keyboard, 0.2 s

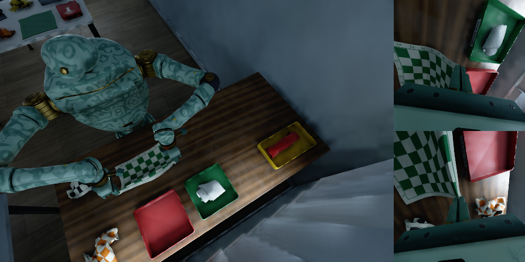R -365 836 86, 15 95 -26, 47 -30 -83, 3. L -104 837 237, 15 95 -27, 48 -31 -82, 2. Base. Camera 1005, 0 91 42, 100 0 0

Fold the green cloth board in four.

R> a7 f4 w13 L> a8 f4 w13 z2
